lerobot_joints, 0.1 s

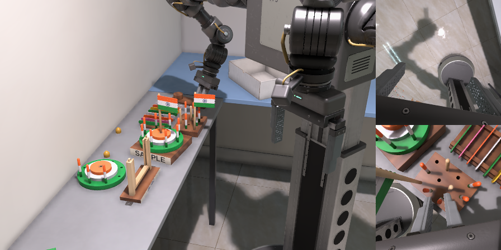R joints 16 83 -143 113 66 -18 69, 50 -538 119, 41 -2 -91, -3 -100 0, 20. L joints -41 137 44 104 -74 31 141, 495 394 505, 0 0 -100, 0 -100 0, 110. Torso joints 889. Base. Camera 1019 827 908, -49 -73 -47, -83 56 -2
{"right_j1.pos": 15.7, "right_j2.pos": 82.9, "right_j3.pos": -142.6, "right_j4.pos": 112.8, "right_j5.pos": 66.1, "right_j6.pos": -18.1, "right_j7.pos": 69.4, "right_grip.pos": 19, "left_j1.pos": -40.7, "left_j2.pos": 136.9, "left_j3.pos": 43.6, "left_j4.pos": 103.6, "left_j5.pos": -73.7, "left_j6.pos": 30.7, "left_j7.pos": 140.6, "left_grip.pos": 100, "t1.pos": 889.3, "forward.pos": 0.0, "left.pos": 0.0, "turn_left.pos": 0.0}

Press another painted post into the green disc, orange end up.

{"right_j1.pos": 15.2, "right_j2.pos": 81.3, "right_j3.pos": -142.2, "right_j4.pos": 110.9, "right_j5.pos": 66.2, "right_j6.pos": -18.8, "right_j7.pos": 70.7, "right_grip.pos": 19, "left_j1.pos": -40.7, "left_j2.pos": 137.0, "left_j3.pos": 43.6, "left_j4.pos": 103.5, "left_j5.pos": -73.7, "left_j6.pos": 30.8, "left_j7.pos": 140.6, "left_grip.pos": 100, "t1.pos": 889.3, "forward.pos": 0.2, "left.pos": 0.0, "turn_left.pos": 0.0}
